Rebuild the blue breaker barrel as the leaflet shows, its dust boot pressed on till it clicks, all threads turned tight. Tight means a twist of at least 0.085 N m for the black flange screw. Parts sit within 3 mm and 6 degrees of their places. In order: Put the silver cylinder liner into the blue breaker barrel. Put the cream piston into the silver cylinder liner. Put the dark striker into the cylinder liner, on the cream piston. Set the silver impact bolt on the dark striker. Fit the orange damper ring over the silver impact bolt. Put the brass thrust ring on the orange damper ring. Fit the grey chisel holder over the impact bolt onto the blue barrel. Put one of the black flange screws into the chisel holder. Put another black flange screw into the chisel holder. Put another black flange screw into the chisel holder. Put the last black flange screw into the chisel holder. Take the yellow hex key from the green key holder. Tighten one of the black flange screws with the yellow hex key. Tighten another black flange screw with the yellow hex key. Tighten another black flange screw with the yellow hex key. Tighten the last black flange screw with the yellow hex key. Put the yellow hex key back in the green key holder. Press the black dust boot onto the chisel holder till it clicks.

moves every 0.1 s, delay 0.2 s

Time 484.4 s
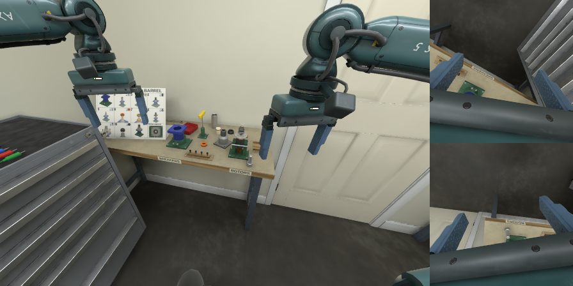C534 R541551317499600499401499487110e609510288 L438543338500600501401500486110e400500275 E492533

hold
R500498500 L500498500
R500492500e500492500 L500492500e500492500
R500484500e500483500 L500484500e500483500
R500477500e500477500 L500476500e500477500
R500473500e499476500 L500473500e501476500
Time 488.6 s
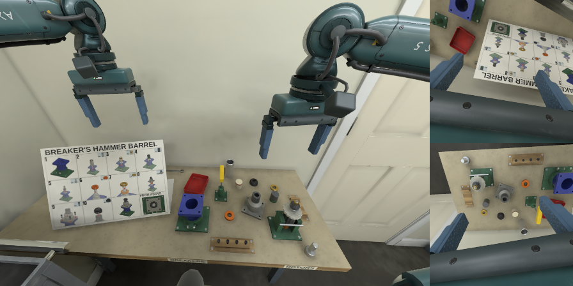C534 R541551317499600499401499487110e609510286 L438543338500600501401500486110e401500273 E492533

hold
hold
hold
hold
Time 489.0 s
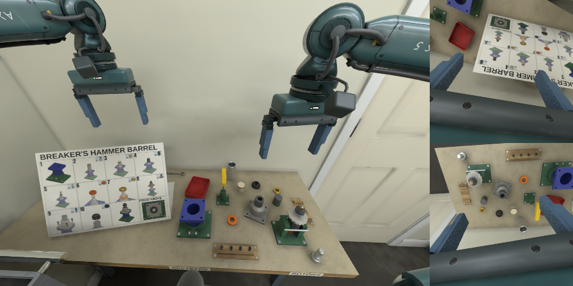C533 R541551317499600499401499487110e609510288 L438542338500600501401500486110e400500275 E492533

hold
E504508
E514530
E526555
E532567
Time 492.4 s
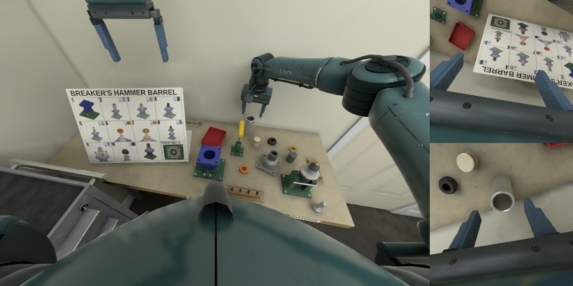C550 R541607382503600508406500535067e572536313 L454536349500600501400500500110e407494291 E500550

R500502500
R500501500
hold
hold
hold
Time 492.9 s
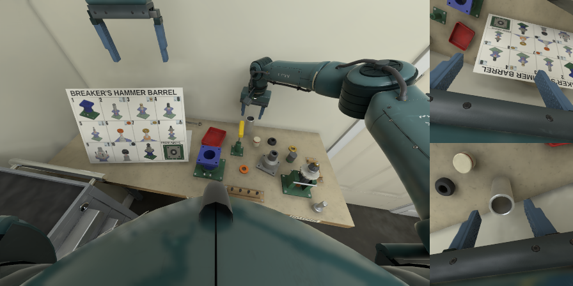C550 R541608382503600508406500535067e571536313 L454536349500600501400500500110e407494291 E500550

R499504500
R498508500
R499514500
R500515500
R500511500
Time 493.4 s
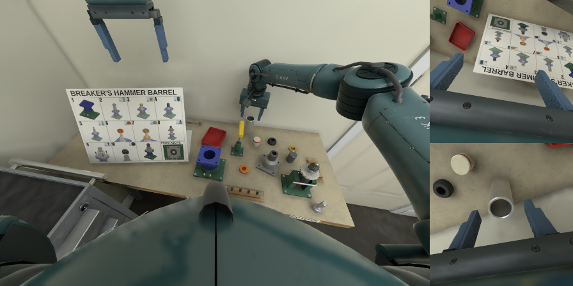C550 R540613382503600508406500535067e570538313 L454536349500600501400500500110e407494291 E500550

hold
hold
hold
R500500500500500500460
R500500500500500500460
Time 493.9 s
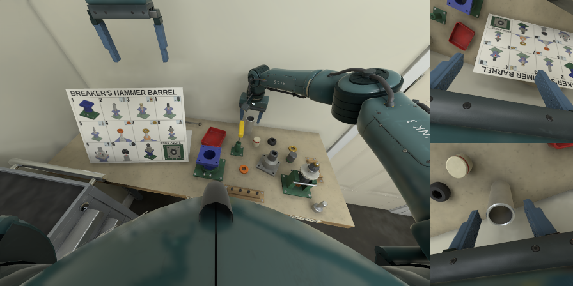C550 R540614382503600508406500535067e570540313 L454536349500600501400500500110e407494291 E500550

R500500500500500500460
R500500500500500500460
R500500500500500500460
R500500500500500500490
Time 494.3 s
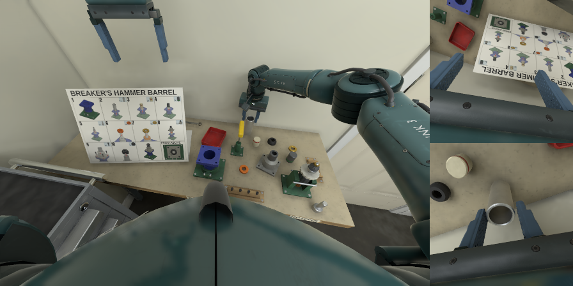C550 R540614383503600508406500535041e570540313 L454536349500600501400500500110e407494291 E500550

R500491500500499500490
R500474501500498500490
R500455502500497500500
R500443500500496500500
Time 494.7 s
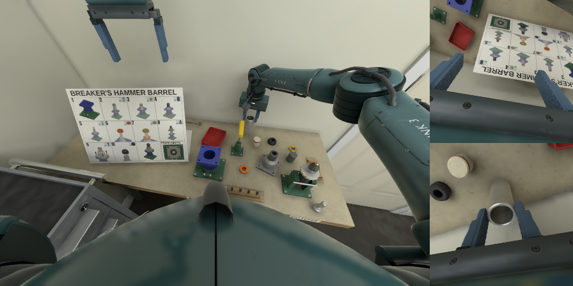C550 R540610382503600508406500534041e571538313 L454536349500600501400500500110e407494291 E500550

R500441500500496500500e504467496
R500442500500496500500
R498446498500495500500
R495451495500496500500
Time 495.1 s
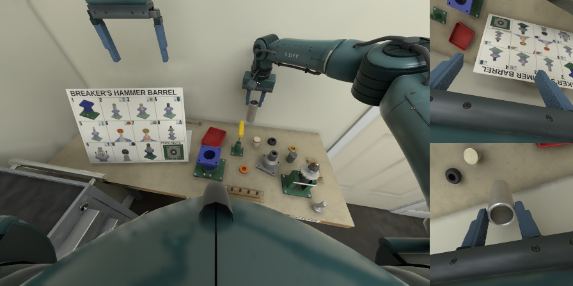C550 R540584382502600508404500527041e572525312 L454536349500600501400500500110e407494291 E500550

R491459491500497500500
R487468486500497500500
R483477481500497500500
R480484477500497500500
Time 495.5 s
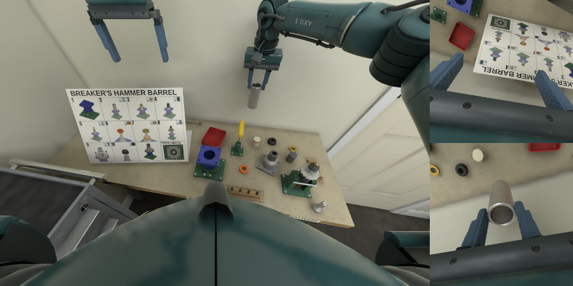C550 R536569378502600508402500522041e573516309 L454537349500600501400500500110e407494291 E500550

R475492471500496500500
R469501465500496500500
R465508461500495501500e504491496
R463511458500495501500e499492498
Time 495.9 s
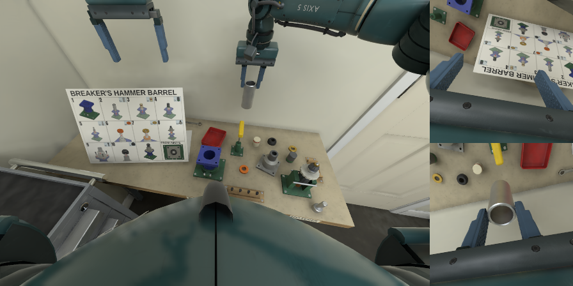C550 R525567365502600509401500517041e576512307 L454536349500600501400500500110e407495291 E500550

R463512457500495500500e495494499
R462514456499495500500e490497501
R462514457499495501500e486497502
R462515457500495501500
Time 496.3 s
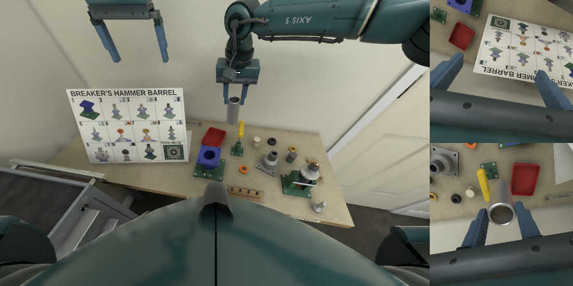C550 R509573347501600508400500509041e574509307 L454537349500600501400500500110e407495291 E500550

R466517462500495500500
R471519467500495500500
R480518477
R489515487500498500500
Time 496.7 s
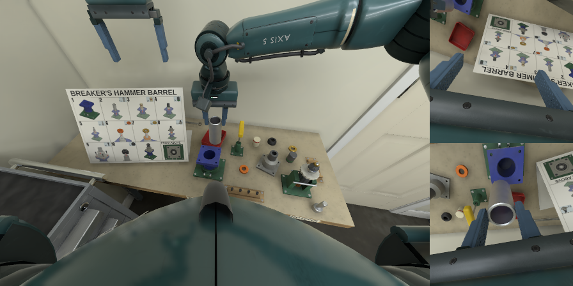C550 R496580332500600509400500502041e567509308 L454536349500600501400500500110e407494291 E500550

R496512495
R499509499
R501506500
hold
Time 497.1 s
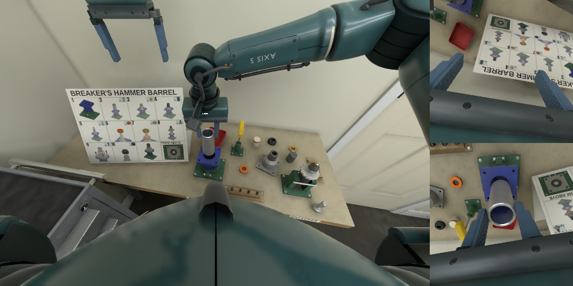C550 R494586330500600509400500501041e564512309 L454536349500600501400500500110e407494291 E500550

R500500500
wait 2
R500499500
hold
R500502500
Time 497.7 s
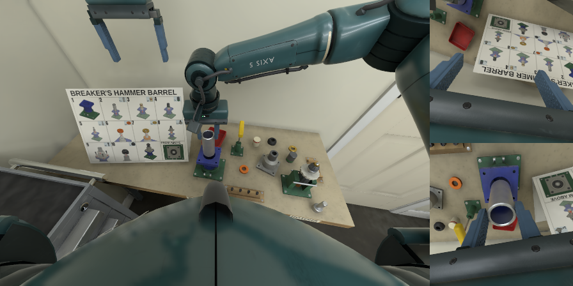C550 R494586330500600509400500501041e564512310 L454536349500600501400500500110e407494291 E500550

R501506499
R501509499
R501509499
R500510499
R500514499
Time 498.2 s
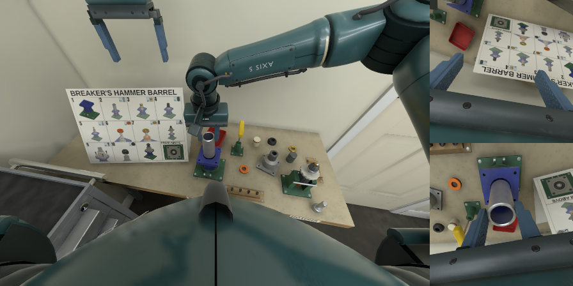C550 R494590330500600509400500501041e564514310 L454536349500600501400500500110e407494291 E500550

R500515499
R500515499499499501500
hold
hold
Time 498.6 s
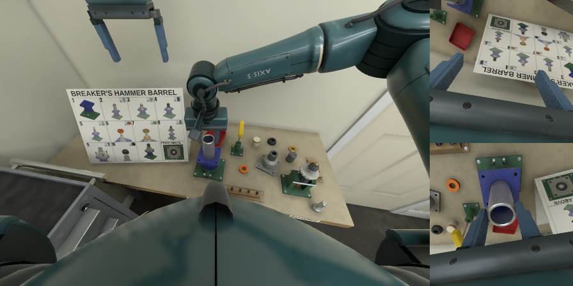C550 R494593330500599510400500501041e564515311 L454536349500600501400500500110e407495291 E500550

hold
R501518499e497506502
R501528499
R500533498
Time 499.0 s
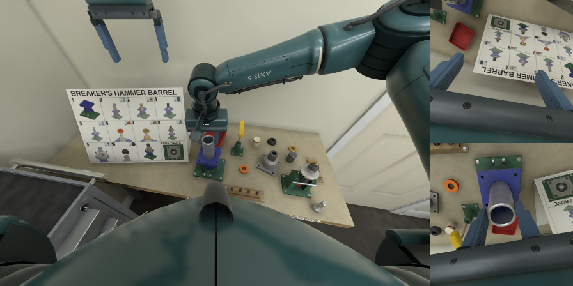C550 R494594330500599510400500501041e564516311 L454536349500600501400500500110e407495291 E500550

R501535498
R500535498
R500534498
R500528498
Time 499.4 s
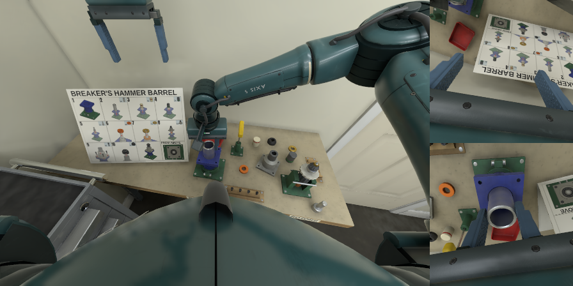C550 R494604330500599510400500501041e562521313 L454536349500600501400500500110e407495292 E500550

R500522498
R500518498
R500516498
hold
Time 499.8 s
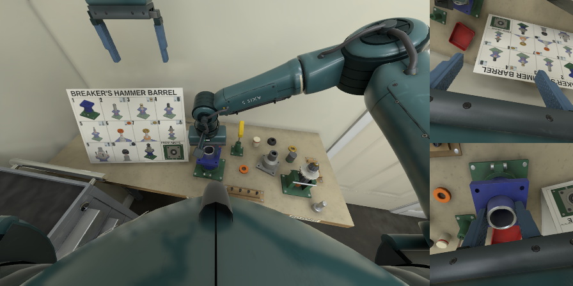C550 R494609330500599510400500501041e561524313 L454536349500600501400500500110e407495291 E500550

R500510498
R500504498
R500500498
R500499498
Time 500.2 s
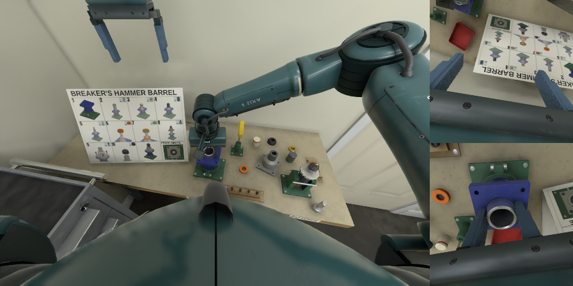C550 R494610330500599510400500501041e561524313 L454536349500600501400500500110e407494291 E500550

hold
hold
hold
R500500498499500500510
R500500498499500500509
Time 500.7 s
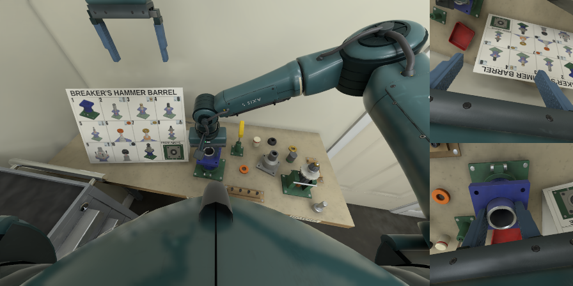C550 R494610330500599510400500501041e561524313 L454536349500600501400500500110e407494291 E500550

hold
R500500500499500500500
R500498501
R500489501
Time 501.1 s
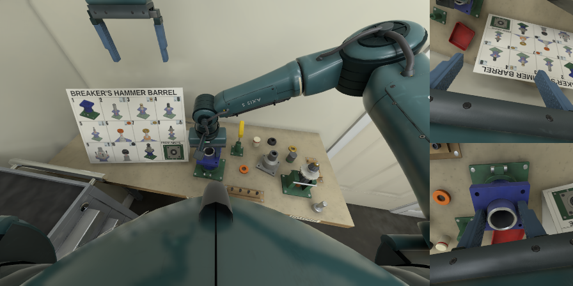C550 R494610329500600509400500501050e561524313 L454536349500600501400500500110e407494291 E500550

R500480501499500500500
R501485501495500500500
R501495501491500500500
R501501501493500500500
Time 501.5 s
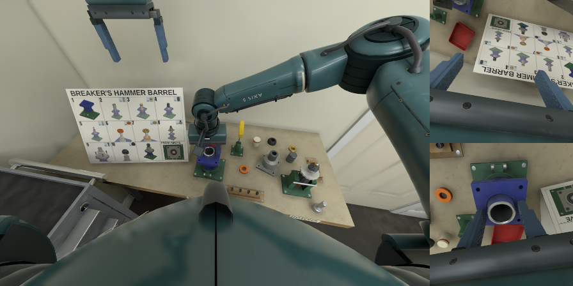C550 R494604330500600506400500501050e562522313 L454536349500600501400500500110e407494291 E500550

R500501500497500500500
hold
hold
R500500500500500500478
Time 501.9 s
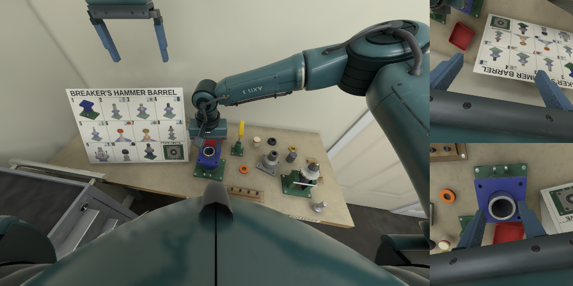C550 R494604330500600500400500501050e563524313 L454536349500600501400500500110e407494291 E500550

hold
hold
hold
hold
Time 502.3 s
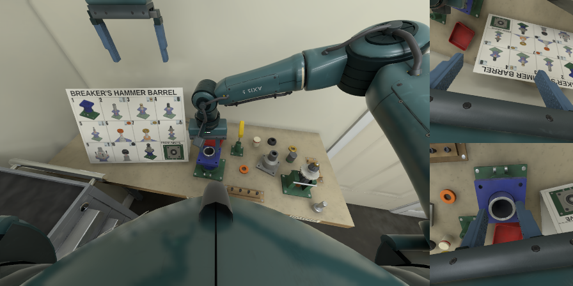C550 R494604330500600500400500501030e563524313 L454536349500600501400500500110e407494291 E500550

hold
R500501500
R500504500
R500507500
R500508500
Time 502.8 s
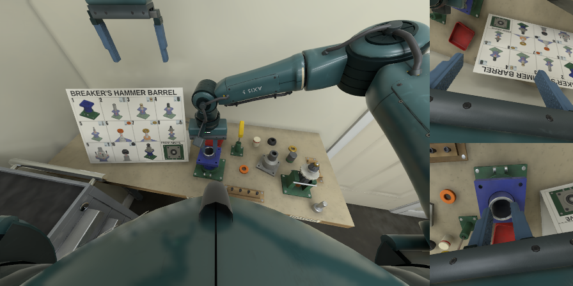C550 R494605330500600500400500501028e563524313 L454536349500600501400500500110e407494291 E500550

R500509500
R500512500
R500515500
R500516500
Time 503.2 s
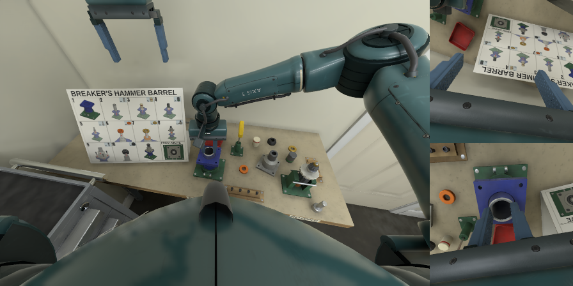C550 R494606330500600500400500501028e562525313 L454536349500600501400500500110e407495292 E500550

R500516500
hold
R500514500
R500507500
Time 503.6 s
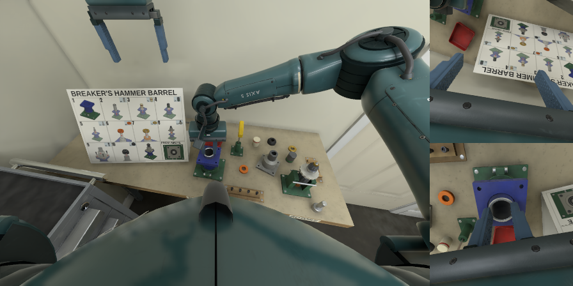C550 R494607331500600500400500501028e562526314 L454536349500600501400500500110e407495292 E500550

R500499500e500494499
R500498500e500494499
R500498500
hold
hold
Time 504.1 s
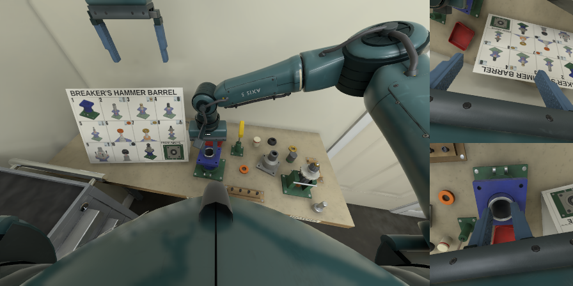C550 R494606330500600499400500501028e562524313 L454536349500600501400500500110e407494291 E500550

R500500501500500500528
R500500500
hold
hold
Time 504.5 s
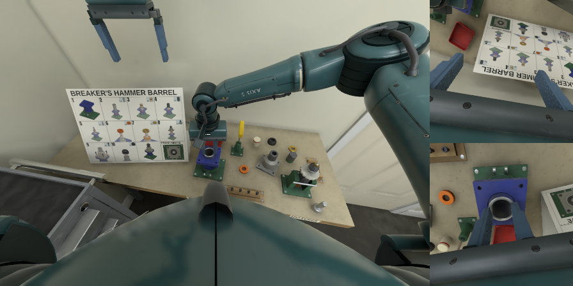C550 R494606330500600499400500501043e562524313 L454536349500600501400500500110e407494291 E500550

hold
hold
R500499500
R501491501
R504482503500501500500
